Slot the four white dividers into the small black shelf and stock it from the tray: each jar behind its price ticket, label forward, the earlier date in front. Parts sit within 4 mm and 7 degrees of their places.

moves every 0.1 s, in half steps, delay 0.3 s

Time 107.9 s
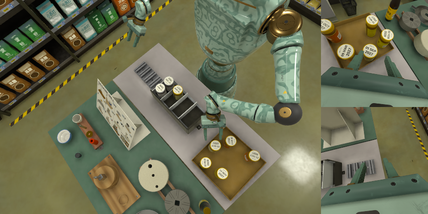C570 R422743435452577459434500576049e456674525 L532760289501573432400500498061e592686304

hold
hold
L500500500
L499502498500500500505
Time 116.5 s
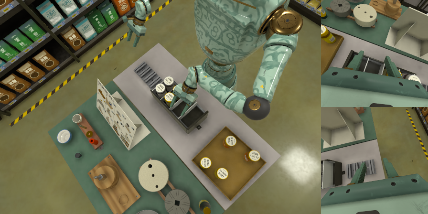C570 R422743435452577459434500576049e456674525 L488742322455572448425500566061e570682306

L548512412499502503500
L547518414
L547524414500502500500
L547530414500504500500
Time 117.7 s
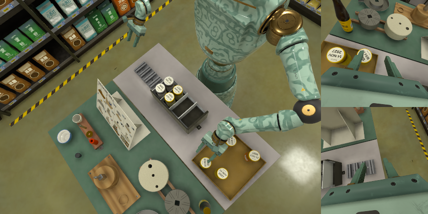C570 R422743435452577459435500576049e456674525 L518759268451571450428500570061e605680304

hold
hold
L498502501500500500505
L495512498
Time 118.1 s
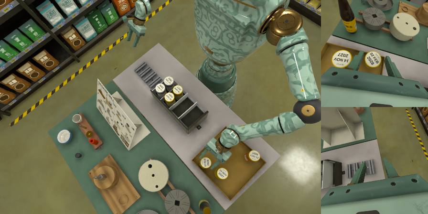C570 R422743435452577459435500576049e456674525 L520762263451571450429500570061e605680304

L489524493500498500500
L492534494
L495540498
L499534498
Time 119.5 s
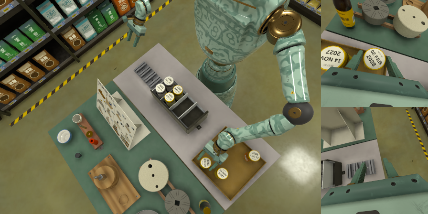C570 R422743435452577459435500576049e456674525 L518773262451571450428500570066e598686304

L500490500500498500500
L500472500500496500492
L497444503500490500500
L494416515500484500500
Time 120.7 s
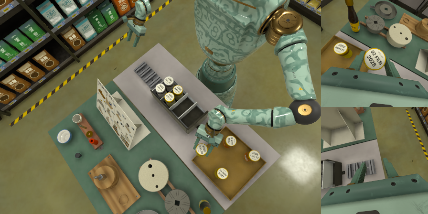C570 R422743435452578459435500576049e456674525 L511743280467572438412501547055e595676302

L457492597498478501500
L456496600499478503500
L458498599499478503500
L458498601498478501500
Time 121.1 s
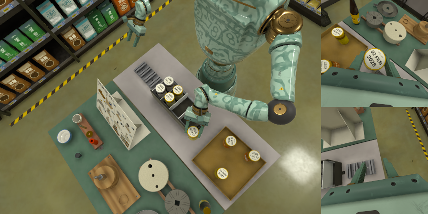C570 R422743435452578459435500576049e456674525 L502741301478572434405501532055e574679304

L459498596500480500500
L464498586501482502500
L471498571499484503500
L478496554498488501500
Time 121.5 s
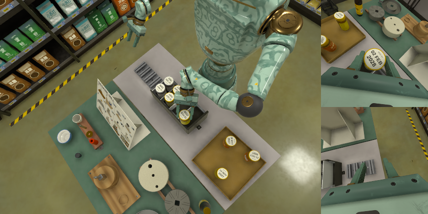C570 R422743435452578459435500576049e456674525 L493741322490571431401501516055e551681314

L486496534500494500500
hold
L501496502
hold
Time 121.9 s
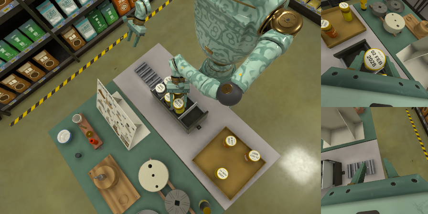C570 R422743435452578459435500576049e456674525 L488742334496571430400500507055e538680323

hold
L503516501498498501500
L504538499
L504552499
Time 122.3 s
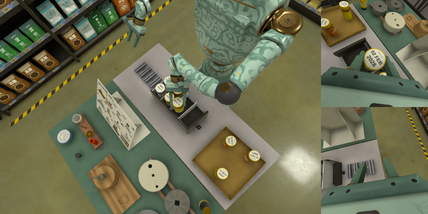C570 R422743435452578459435500576049e456674525 L488742334495571430400500507055e538680323

L502554499501500502500
L501548502
L501538504
L501524504
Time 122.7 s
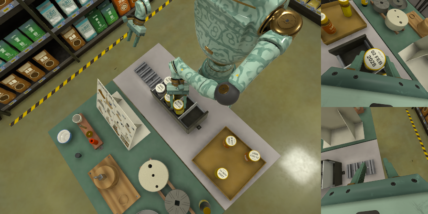C570 R422743435452578459435500576049e456674525 L488753333496571430400499506055e539688325

L503512501
L503504501
hold
hold
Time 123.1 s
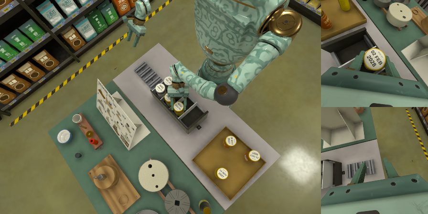C570 R422743435452577459435500576049e456674525 L488759334495571430400499506055e539692327

hold
L500496500
hold
hold
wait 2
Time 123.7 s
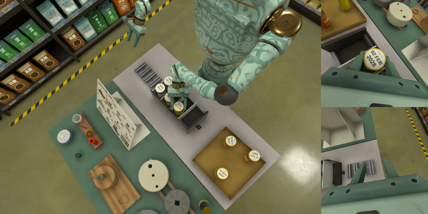C570 R422743435452578459435500576049e456674525 L488759334495571430400499506055e539692327

L501500502500500500510
L501500502500500500506
L503500501
hold
L502496499
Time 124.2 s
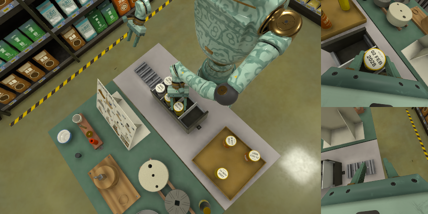C570 R422743435452577459435500576049e456674525 L488759334495571430400499506061e539692327

L502478499502504499500
L502458499506508498500
L502434495510512499500
L508426487512516498500
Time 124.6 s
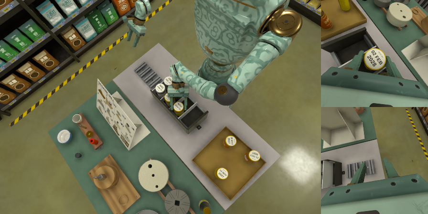C570 R422743435452577459435500576049e456674525 L488757334495572430400499507061e540691326

L526454459514518497500
L542486431516518497500
L550502417516520497500
L554508416516520497500
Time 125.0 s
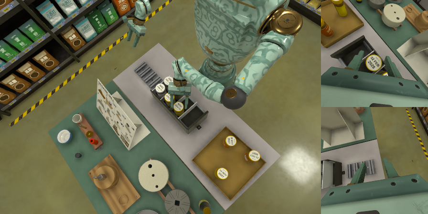C570 R422743435452577458434500576049e456674525 L490744330488577438402500519061e548682316

L553510419515520495500
L551508419513520495500
L552508417513520495500
L552510417514520493500
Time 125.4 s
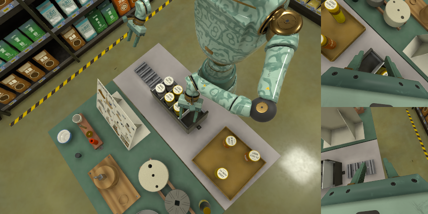C570 R422743435452577459434500576049e456674525 L502746311482585450406500533061e573682305

L553512419514520493500
L551514419513520494500
L551518419512520492500
L553520419512522492500
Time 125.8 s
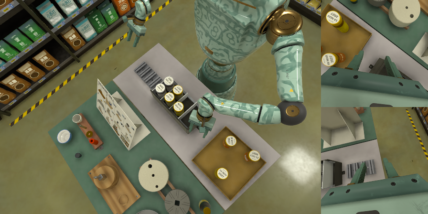C570 R422743435452577459434500576049e456674525 L513748293480590462412500547061e594680302

L551522419512522492500
L551526421512520492500
L551528421511520490500
L548530424511520490500
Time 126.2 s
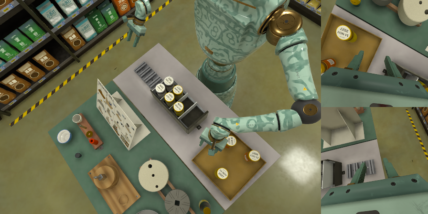C570 R422743435452577459434500576049e456674525 L525753275481595475420500560061e603679303

L542526431509520490500
L539522440508516491500
L531518454504512494500
L521512468502510495500
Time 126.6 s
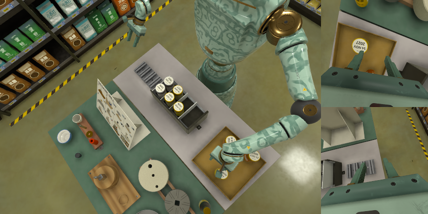C570 R422743435452577459435500576049e456674525 L535759258485598486430499571061e601682303

L511506483
hold
hold
hold
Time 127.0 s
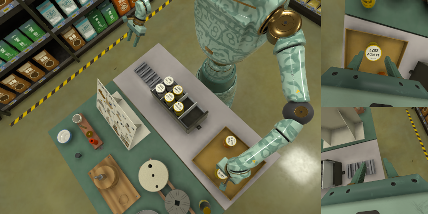C570 R422743435452577459435500576049e456674525 L540762251488599490435499576061e597684303

hold
L500500500500500500505
L500512500
L500526500
L500534500e484510501
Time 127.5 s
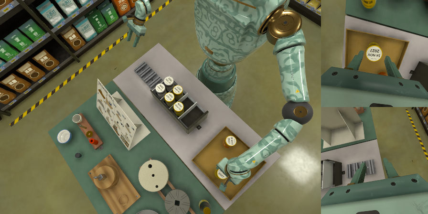C570 R422743435452577459435500576049e456674525 L540762251488599490435500576061e597684303

L498536501
L500532500
L501526502
L502512499
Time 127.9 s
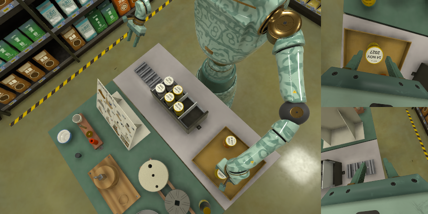C570 R422743435452577459435500576049e456674525 L540768251488599490435500576066e593687304

hold
hold
hold
hold
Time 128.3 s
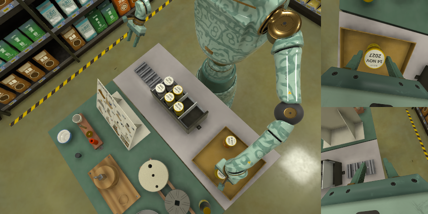C570 R422743435452577459435500576049e456674525 L540773251488599490435500576066e592689305

L501500502499502498482
hold
L500500500500500500500
hold
L500498500500498500492
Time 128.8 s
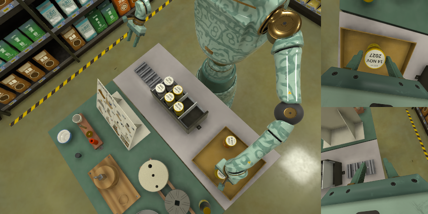C570 R422743435452577459435500576049e456674525 L540773251488599490435500576055e592689304

L500488500500496500500
L500474500500492500500
L498460501498482501500
L501450504498472501500
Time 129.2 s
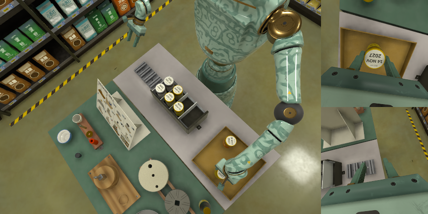C570 R422743435452577459435500576049e456674525 L540773251488599490435500576055e592689304

L497446510500466500500
L493450517500464500500
L489458529500464500500
L488464538500464500500
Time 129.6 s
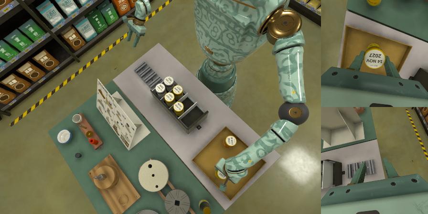C570 R422743435452577459435500576049e456674525 L540765251490599487423501564055e596683303

L484468539500464500500
L484468539500464500500
L484468541500464500500
L484468541500464500500e497478497
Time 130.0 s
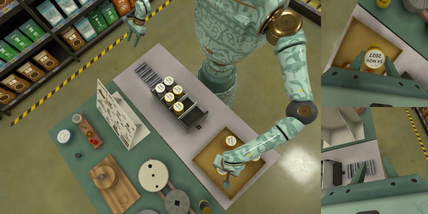C570 R422743435452577459435500576049e456674525 L537756258494599485408501540055e599679303

L484470541500462500500
L483472544500462500500
L484474546500464500500
L484474546500464500500
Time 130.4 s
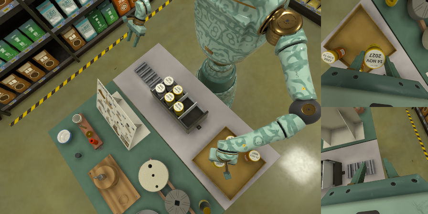C570 R422743435452577459435500576049e456674525 L534750266499599484401501513055e599675302

L486478547500464500500
L486480547500464500500
L485482548500464500500
L485484548500462500500
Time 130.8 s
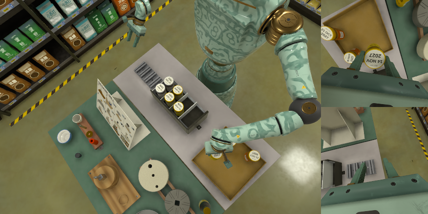C570 R422743435452578459435500576049e456674525 L530746276503599484401501485055e597672302

L485488549500462500500
L487488549500464500500
L488488551500464500500
L488490551500464500500
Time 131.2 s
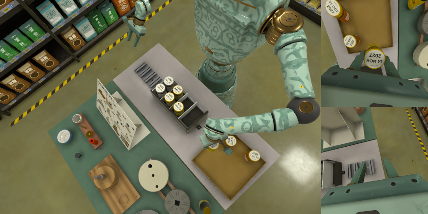C570 R422743435452578459435500576049e456674525 L527743286507599485409500458055e593670301

L487492549500464500500e475484500
L488494551500462500500e473484501
L488492551500462500500e469488502
L490494550499464498500e473490503
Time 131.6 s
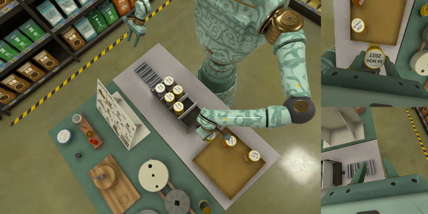C570 R422743435452578459435500576049e456674525 L524741297511599488424500435055e588668301

L490496550500464500500e472490503
L488496551500464500500
L488496551500464500500
L488496551498464501500
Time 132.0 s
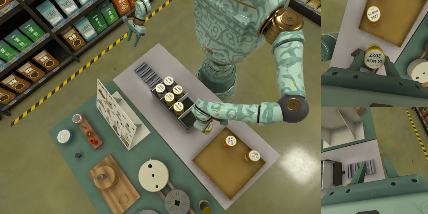C570 R422743435452577459435500576049e456674525 L522741308514599491446500416055e582666302

L490496550500462500500
L490496550500462500500
L487496549500464500500
L485496549500464500500
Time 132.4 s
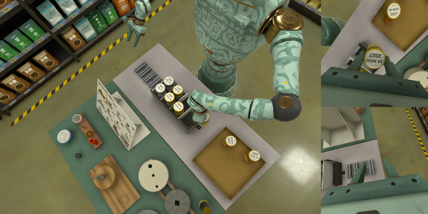C570 R422743435452578459435500576049e456674525 L519741319515599495471500404055e575664303

L483496548499464498500
L480496547500464500500
L475496544500464500500
L473496545500464500500
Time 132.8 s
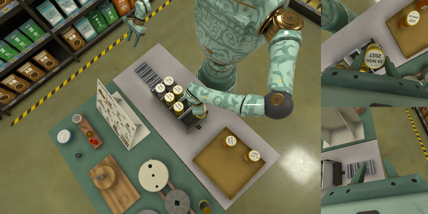C570 R422743435452578459435500576049e456674525 L515742330516599500500500400055e568662305

L472498541498464501500
L469498538498464501500
L469498534500466500500
L471496527500472500500
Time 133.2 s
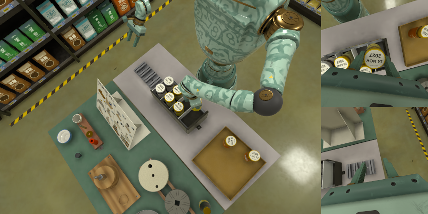C570 R422743435452578459435500576049e456674525 L510742340516599504527500404055e560661308

L478496522500478500500
L484496516500484500500
L492496509500492500500
hold
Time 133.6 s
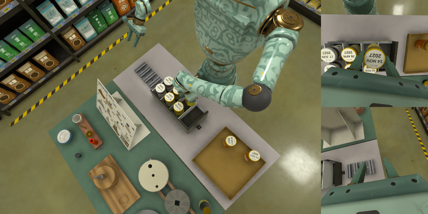C570 R422743435452578459435500576049e456674525 L503742347514599507549499413055e554660311

hold
hold
hold
L503496501
hold
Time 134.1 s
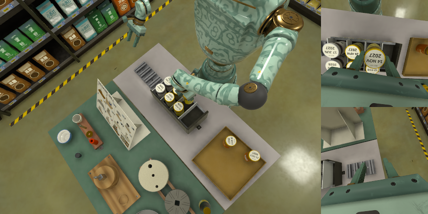C570 R422743435452578459435500576049e456674525 L501742348514599508554499416055e552660312

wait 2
L494512496501496502500
L490532491499494504500
L494546494
L497552499
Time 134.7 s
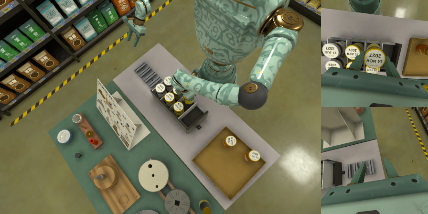C570 R422743435452577459435500576049e456674525 L501743348514599508554499416055e553661312

L501548502
L503536501
L501522502
L500512500
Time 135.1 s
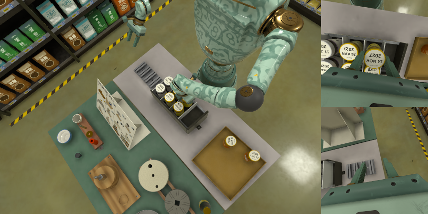C570 R422743435452578459435500576049e456674525 L500754347512599508556500417055e551669312

hold
L503498501
hold
hold
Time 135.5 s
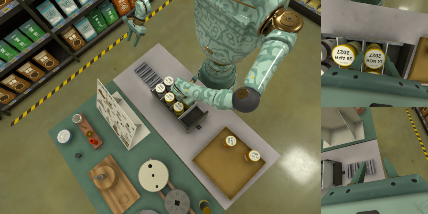C570 R422743435452577459435500576049e456674525 L500759347512599508556500417055e551671313

L500500500502500499510
L500500500502500499506
hold
hold
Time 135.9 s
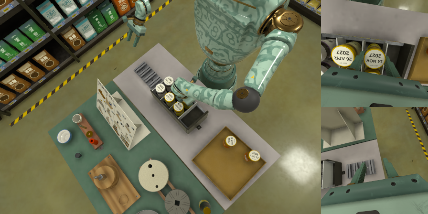C570 R422743435452577459435500576049e456674525 L500759347512599508556500417055e551671313

L503496501
L503478501500502500500
L500456500500504500500
L500434500501512497500
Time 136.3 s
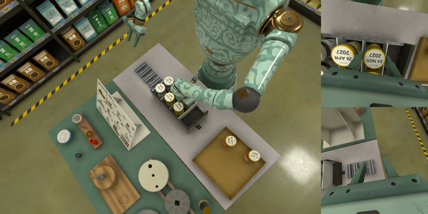C570 R422743435452577459435500576049e456674525 L500759347512599509556500417061e551671313

L505424496504522492500
L521446476505528490500
L541480452507532489500
L553506438506534487500
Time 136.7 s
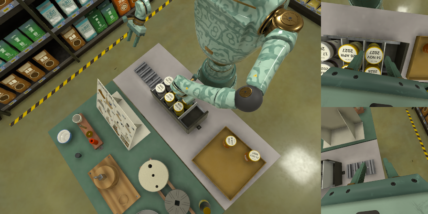C570 R422743435452577459435500576049e456674525 L500748347514599508550500414061e552663312

L558520434504534486500
L558524434502534487500
L560526433502532489500
L560524433500532487500
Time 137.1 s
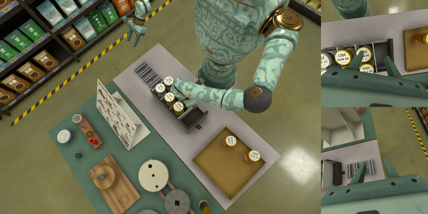C570 R422743435452577459434500576049e456674525 L509745336524597508528501404061e560664308

L562522434500534487500
L563522438500534487500
L565520438498534488500
L568516439496534489500
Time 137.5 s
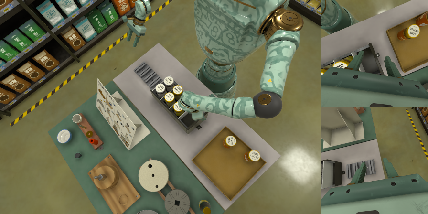C570 R422743435452577459435500576049e456674525 L522750321535594501503501400061e568668305

L569514443496534489500
L571514442495532487500
L572512444495532487500
L572512444494534489500
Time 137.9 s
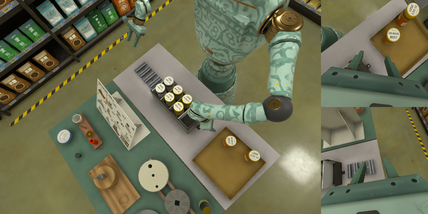C570 R422743435452577459434500576049e456674525 L537755308542590490477500403061e578671302

L572512444492534490500
L572512444492532490500
L570512444492532490500
L569512443492534490500
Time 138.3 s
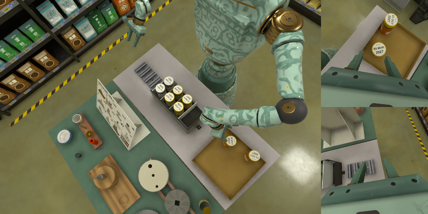C570 R422743435452577459434500576049e456674525 L553758295546585476453500412061e591672301

L569512443490534491500
L564510451491530492500
L553508457492526494500
L541506465494520496500
